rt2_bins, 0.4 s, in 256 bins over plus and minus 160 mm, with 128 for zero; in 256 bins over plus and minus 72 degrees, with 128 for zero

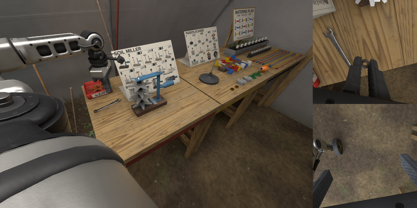R 160 -553 1090, 0 0 -100, 0 -100 0, 110. L 287 534 970, 0 0 -100, -71 -70 -1, 12. Base. Head 42 43. Camera 101 56 1299, 54 50 -68, 68 -74 0

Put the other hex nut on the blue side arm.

0 128 128 128 128 128 128 0 147 111 163 128 128 208 254 128 128 128 128 128
